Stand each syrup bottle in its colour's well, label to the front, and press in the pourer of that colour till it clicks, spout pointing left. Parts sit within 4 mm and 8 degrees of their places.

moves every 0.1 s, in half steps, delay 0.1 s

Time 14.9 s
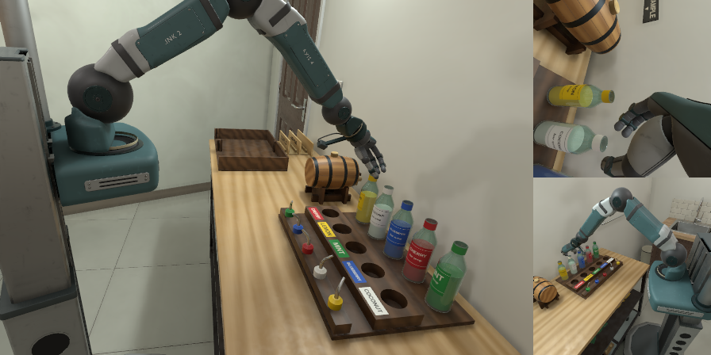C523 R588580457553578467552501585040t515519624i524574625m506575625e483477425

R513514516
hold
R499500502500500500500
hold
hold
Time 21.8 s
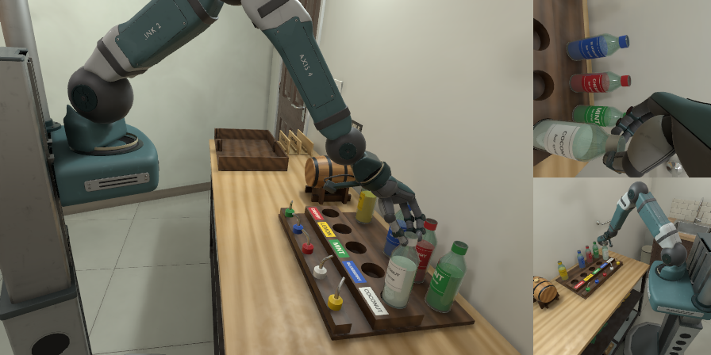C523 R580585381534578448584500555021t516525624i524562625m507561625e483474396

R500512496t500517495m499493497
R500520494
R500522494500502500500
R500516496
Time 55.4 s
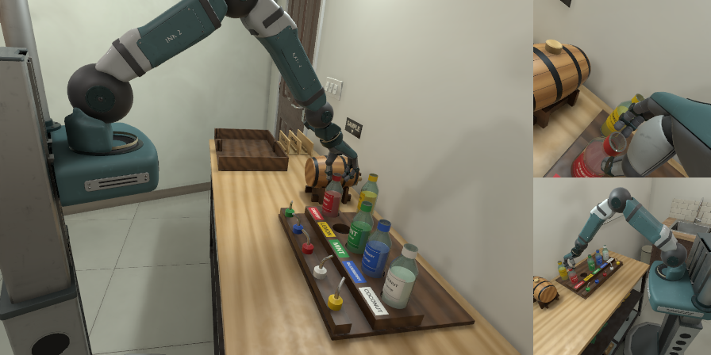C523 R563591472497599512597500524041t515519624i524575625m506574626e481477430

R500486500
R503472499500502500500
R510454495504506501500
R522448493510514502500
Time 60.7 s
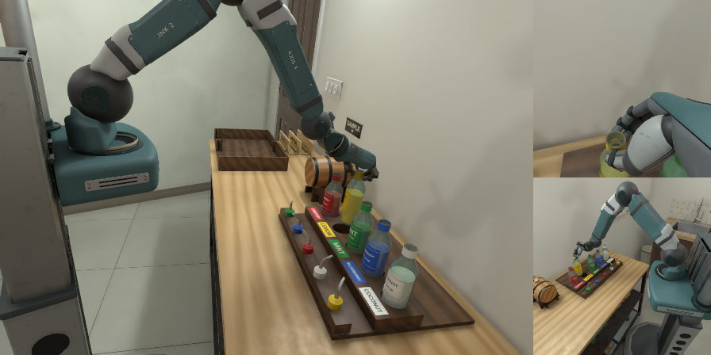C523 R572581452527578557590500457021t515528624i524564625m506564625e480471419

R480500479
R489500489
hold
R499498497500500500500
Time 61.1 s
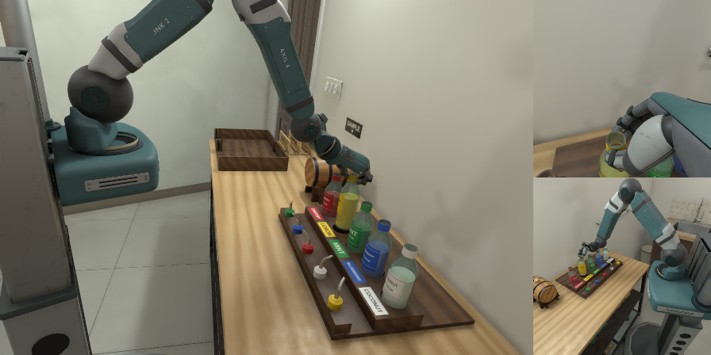C523 R567581448528578556590500455021t515528624i524564625m506564625e478469417

hold
hold
hold
R497502501
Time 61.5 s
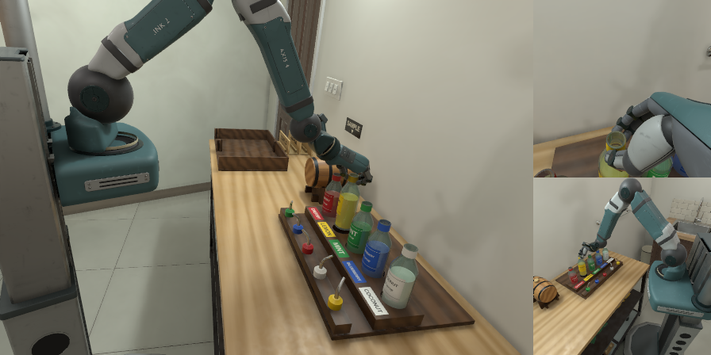C523 R567581447528578556589500455021t515528624i524564625m506564625e478469417

R497504501
R497506501
R497506501
R498508499
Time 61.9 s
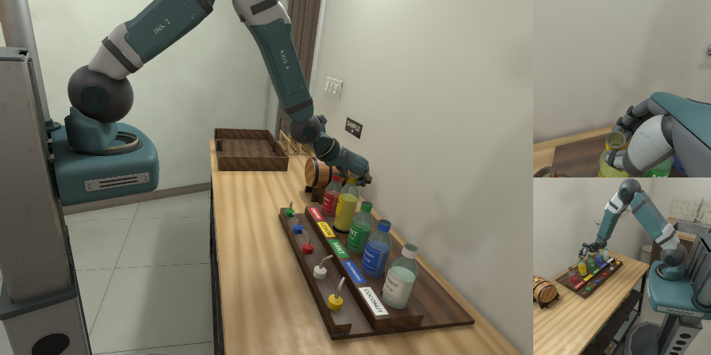C523 R567582447528578556589500455021t515528624i524564625m506564625e478470417

R498508499
R500506500
R500504500
hold
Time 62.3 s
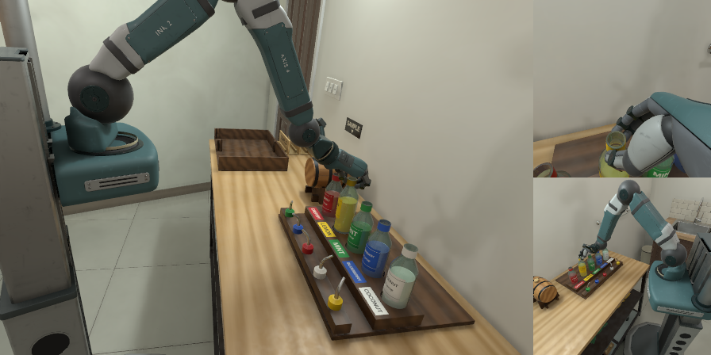C523 R567584447528578556590500455021t515528624i524564625m506564625e480471418

R498500499
hold
hold
R501506503497498501500
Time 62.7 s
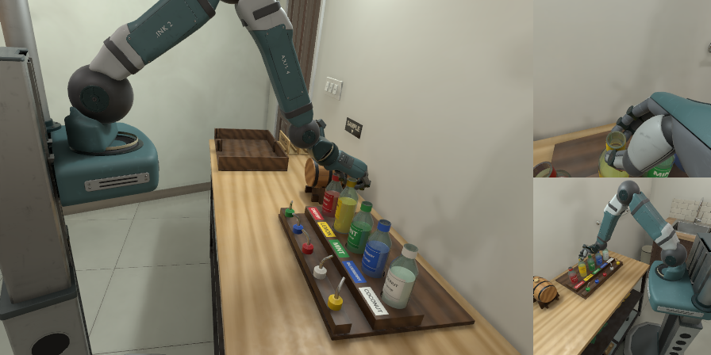C523 R567585447528578556590500455021t515528624i524564625m506564625e480471418

R503512503492494503500
R504510506475480510500
R506500507460466515500
R505496508449454515500
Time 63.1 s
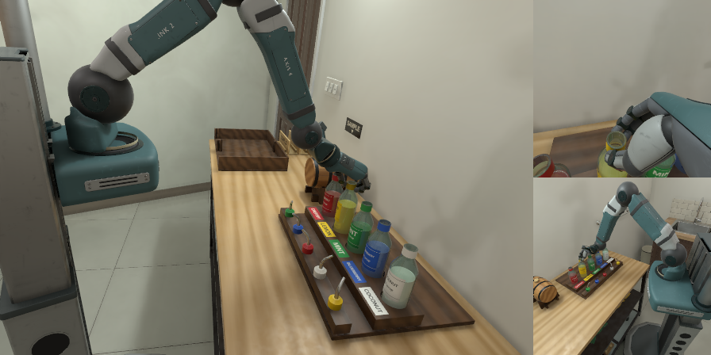C523 R567587448525581554591500458021t515528624i524564625m506564625e481472418

R505498510448446512500
R505500510450442506500
R503502510454442502500
R500502506465452497500
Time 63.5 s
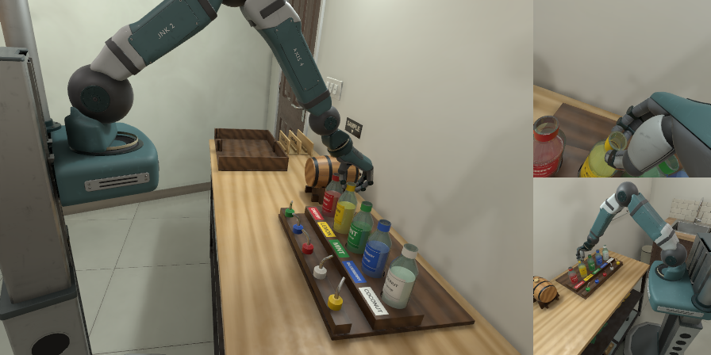C523 R568588449501597522600500497020t515529624i524564625m506564625e481473419

R499500504477468498500
R499498502488484498500
hold
hold
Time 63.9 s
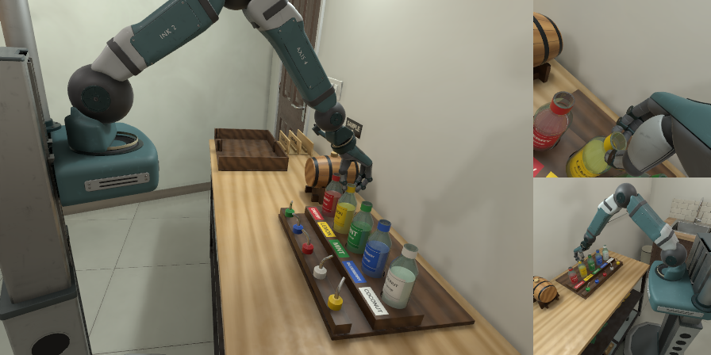C523 R568589449499600504598500522020t515528624i524564625m506563625e481474421

hold
R498504499
R498514499t502512497i499493498m500495498
Rt501504499i500498499m500498499
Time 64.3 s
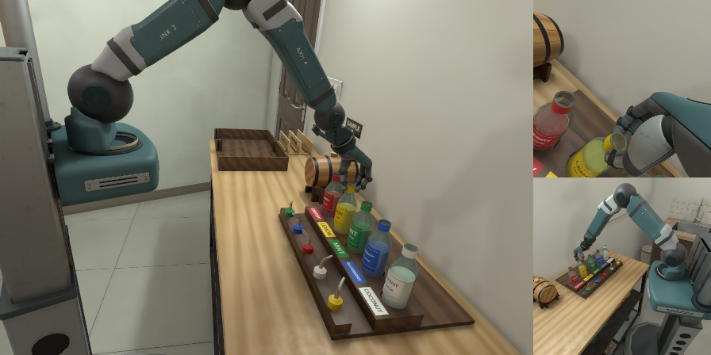C523 R568589449500600503597500522020t515528624i524564625m506563625e481474421

R501502498t500499500i500501500m500501500
Rt500497500i500503500m500504500
Rt500496500i500505500m500505500
Rt500491500i500510500m500510500
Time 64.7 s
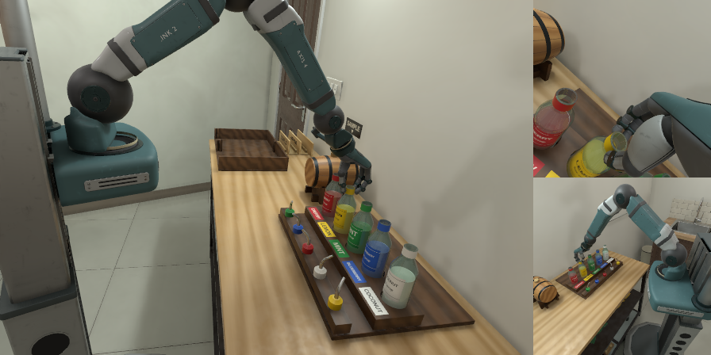C523 R567591449500600504597500522024t515526624i524566625m506565625e482474421

Rt500491500i500508500
R500500500t500496500i500504500m500505501
hold
Rt500502500
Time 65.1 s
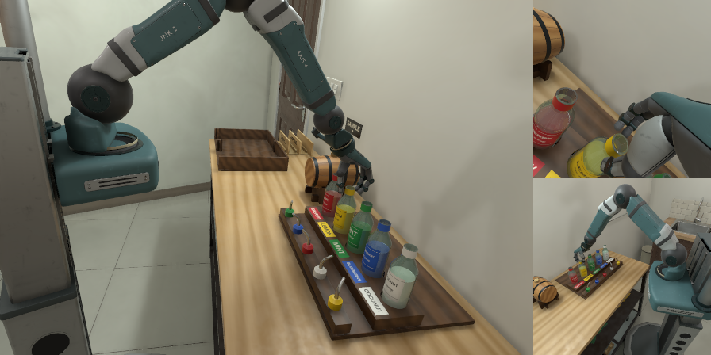C523 R567591449499600503597500522042t515518624i524574625m506574625e482475421

hold
hold
R500490500
R500478500
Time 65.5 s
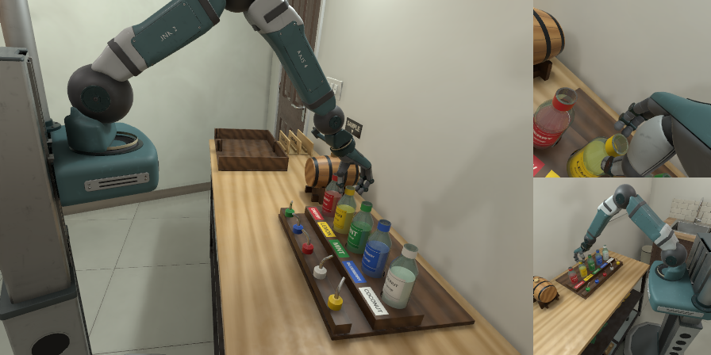C523 R567591449499600503597500522040t515519624i524574625m506575626e482475421

R500460500
R500448500
R500454500
R500468500
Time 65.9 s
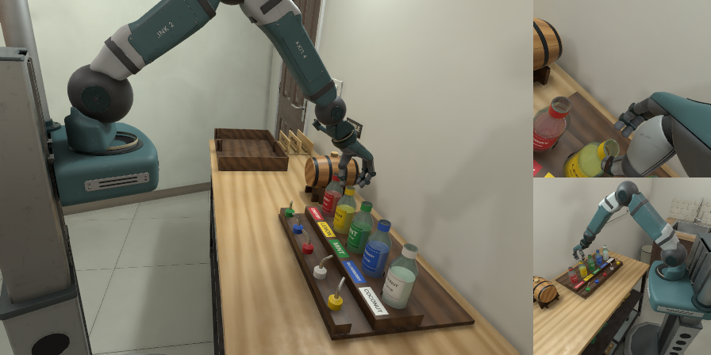C523 R567584449500600503597500522040t515519624i524574625m506575626e479471420

R500484500
hold
hold
hold
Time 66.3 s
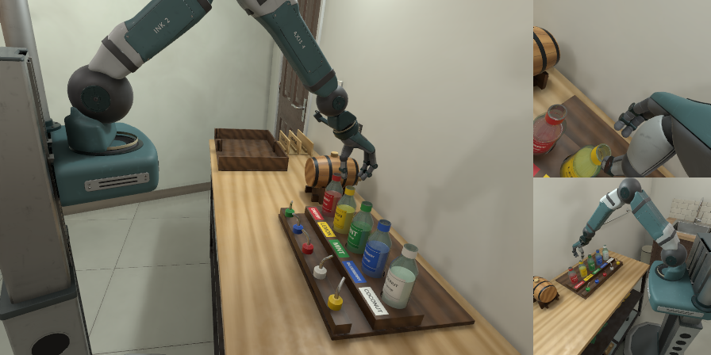C523 R567579449499600503597500522040t515519624i524574625m506575626e477469419

Rt500499500i500502500m500499499
Rt500492502i498509502m499490495
Rt499481502i495520502m499478480
Rt500474500i495526499m499472461
Rt500478497i494520496m500481458
Rt501487497m500494475
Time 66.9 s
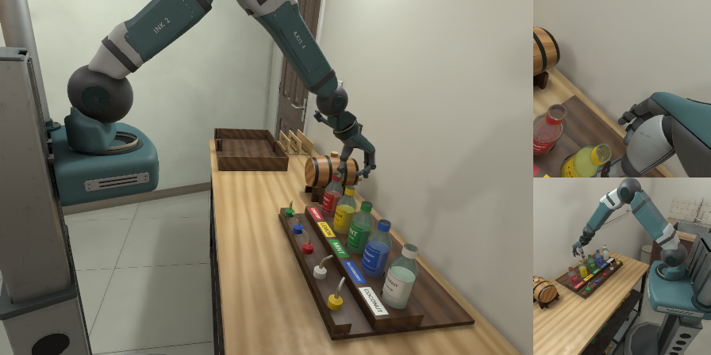C523 R567579449499600503597500522057t515501626i520595627m505550603e477469419

Ri497504498m501498491
Rm501500496
hold
hold
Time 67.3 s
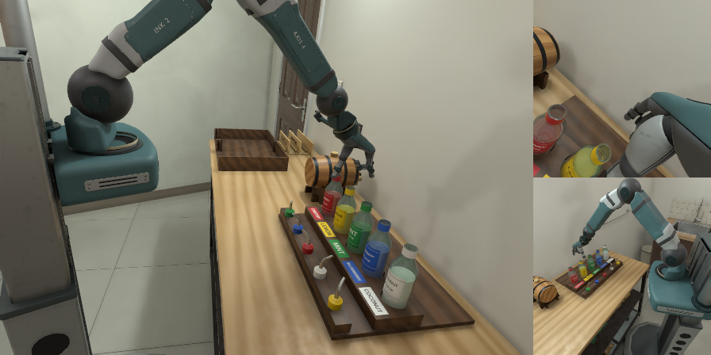C523 R567579449499600503597500522071t515488623i516605624m506543577e477469419

Rm500500499
R501500498t500503501i500494502
R491500490499500504500t500511501i500481502
R481502478497502507500t500511501
R468502462495504513500t500512500i500488500
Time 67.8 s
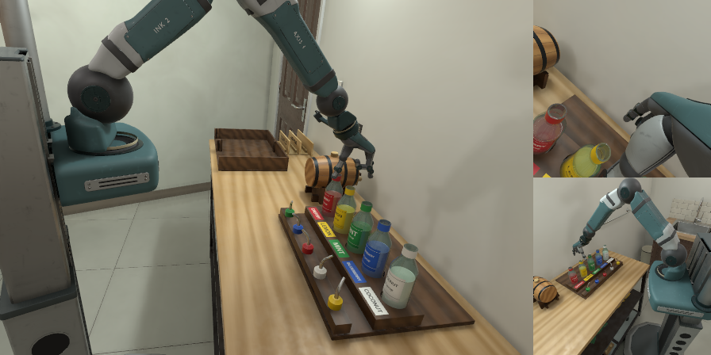C523 R567580448499600503597501522063t516492624i516597625m506544574e477468419

R459504445495506518500t500511500i500489500
R456508436495508519500t500512500i500488500
R460512433495510519500t500513500i500489500
R466518427496512522500t500511500i500488500
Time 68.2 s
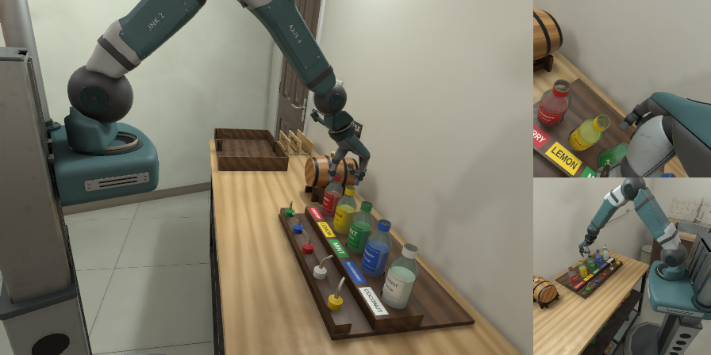C523 R559580438488599500598512518039t516507625i516579626m506544574e474465416

R474522423495512524500t500510500i500488500
R485524423495512524500t500509500i500494500
R494528422497512525500t500510500i500495500
R499532420497514525500t500500499i500497499
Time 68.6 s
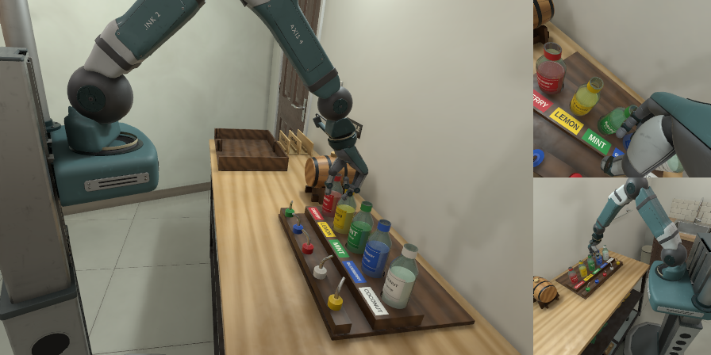C523 R552585424472596499596528509019t515521625i516566626m506544574e476466410

R503534420498514523500t500504499i501491498m500500499
R505536420498514521500t499504500i499500500m499500500
R506538423500514522500t500504501m500500501
R504548429499512523500t500504501m500500501
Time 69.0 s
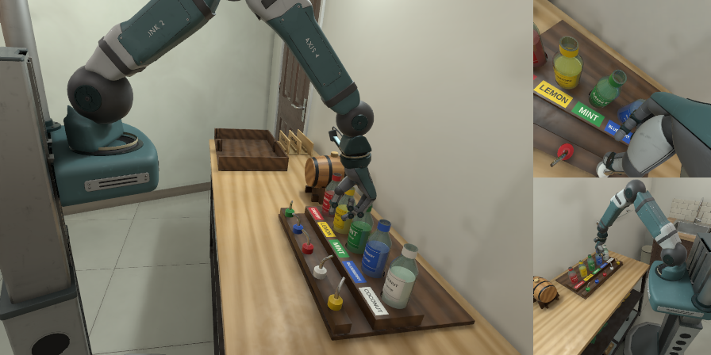C523 R552591408457590501590543499011t515526624i516560625m506544574e483472404

R500560440501510524500t500502500i500501500
R494560459501506520500
R493548480501502513500
R494528493502500507500
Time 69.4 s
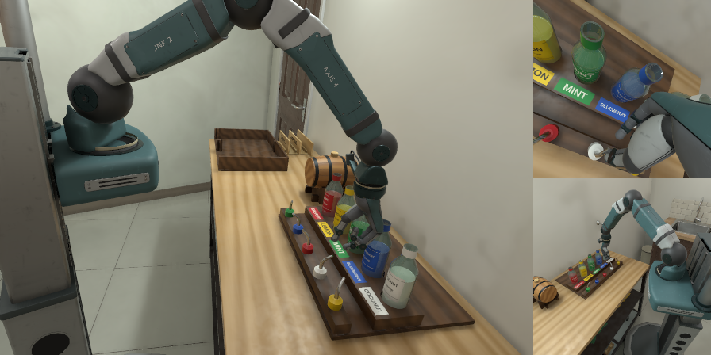C523 R551602396443582505582557493009t515529625i515563625m506544575e491484397

hold
R500502500500500500500
hold
hold
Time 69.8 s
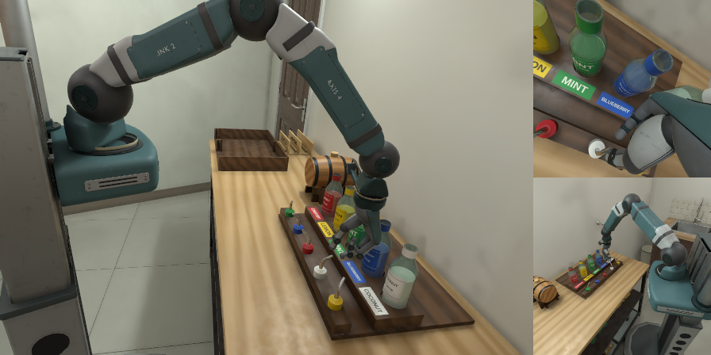C523 R550606395440580505580560493009t515529624i515563625m506544575e493487396

R496504500500504500500
R490510498500510500500
R480518496500512500500
R475524499500514500500t500502500i500499500
R476524501500510500500t500504499i500497499m500500499
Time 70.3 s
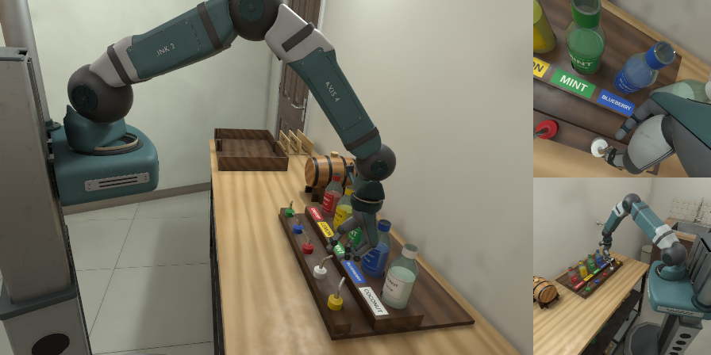C523 R548608395441580509579560489009t515529624i515563625m506544575e493487396

R480520503t500502500i500499500
R489512502t500503499i500498499
Rt500506499i500495499m500500498
Rt500501500i500501500m500500501
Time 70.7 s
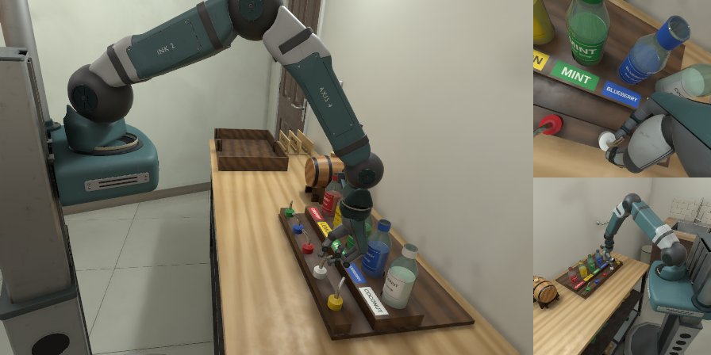C523 R544612395441580511579560485005t515532624i516561625m506544574e493487396

R500500500t500503500i500498500m500500499
Rt500502501i500499501m500500501
hold
Rt499503501i500498501
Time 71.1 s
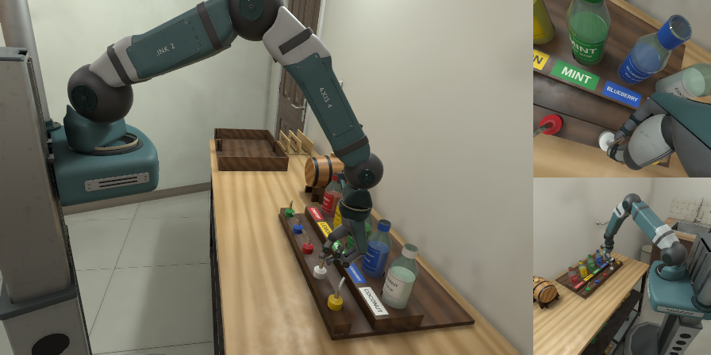C523 R544612395441580511579560485000t515536624i516559625m506544574e493487396

Rt499499500i500496500
Rt500499500i501495500
Rt500504499i500498499
Rt501510497i501496498m500500499
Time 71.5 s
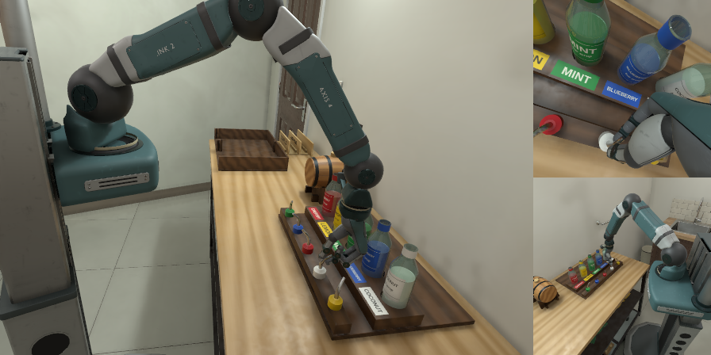C523 R544612395441580511579560485000t515535625i516556626m506544574e493487396

Rt501514496i501492497m500500497
Ri502490496
Rm500500497
Rm500500497
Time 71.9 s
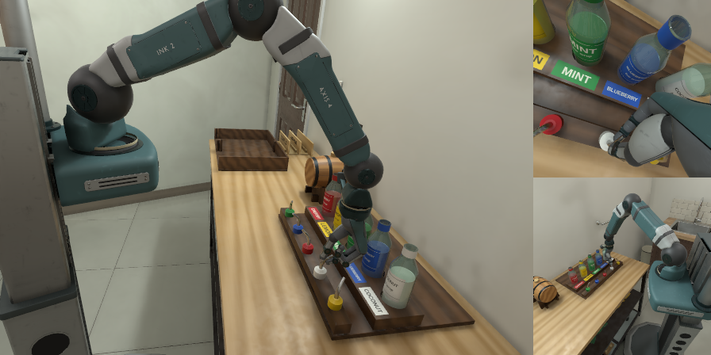C523 R544612395441580511579560485000t515539624i516556625m506544571e493487396

Rm500500497
Rm500500497
hold
R500494500m500500497
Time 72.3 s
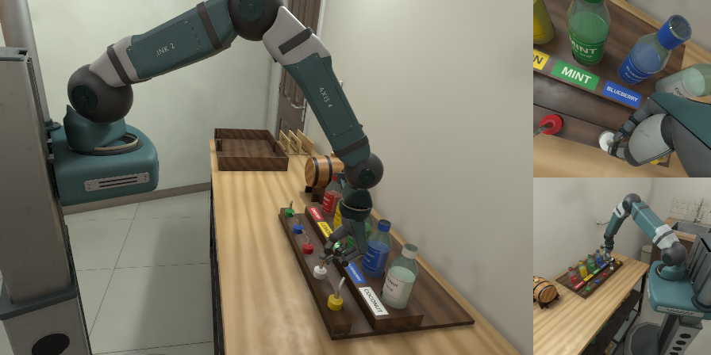C523 R544612395441580511579560485000t515539624i516556625m506544568e493487396

R500478500
R501458498500494500500m500500497
R507442494500482500500
R515430489500460500500
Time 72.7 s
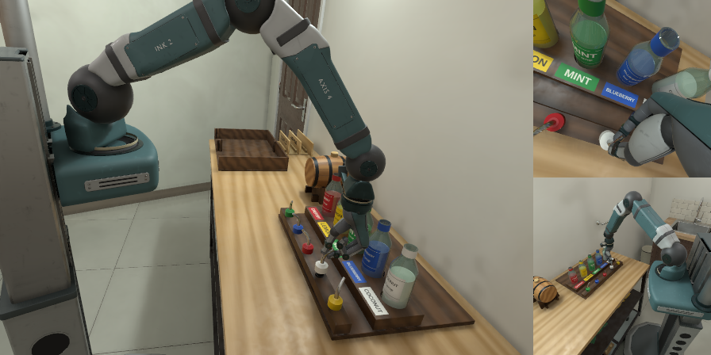C523 R544608395441580510579560486000t515539624i516557625m506544565e491484396

R525416480500432500500t502510497m500501498
R534408474500412500500
R540406475500402500500
R547412479499398502500
